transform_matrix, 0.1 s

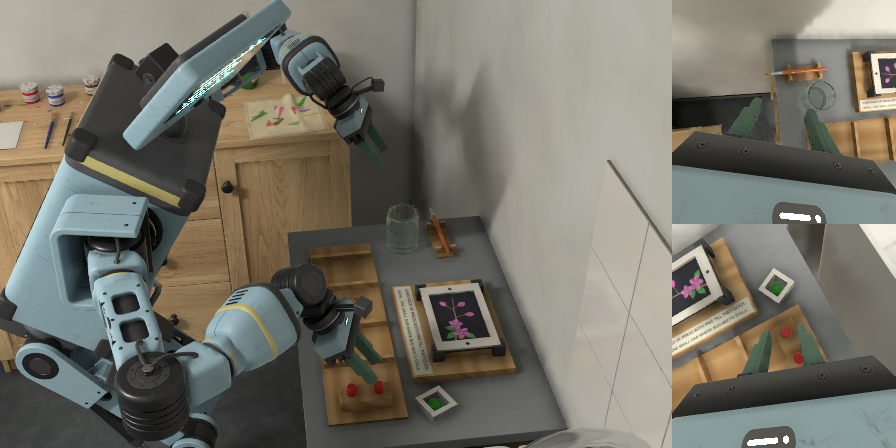R 506 -340 88, 57 -8 -82, -15 -99 -1, 36. L 536 214 184, 55 -10 -83, -17 -99 0, 60. Base. Camera 497 -1400 1160, -3 81 -58, 100 1 -4
right matrix: 0.810 -0.151 0.566 0.506 -0.129 -0.988 -0.079 -0.340 0.571 -0.009 -0.821 0.088; gripper: 0.036
left matrix: 0.817 -0.172 0.551 0.536 -0.139 -0.985 -0.100 0.214 0.560 0.005 -0.828 0.184; gripper: 0.060
base: 0.000 0.000 0.000

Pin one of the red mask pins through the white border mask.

right matrix: 0.811 -0.151 0.566 0.509 -0.129 -0.988 -0.079 -0.340 0.571 -0.009 -0.821 0.082
left matrix: 0.817 -0.171 0.551 0.536 -0.139 -0.985 -0.100 0.214 0.560 0.005 -0.828 0.184
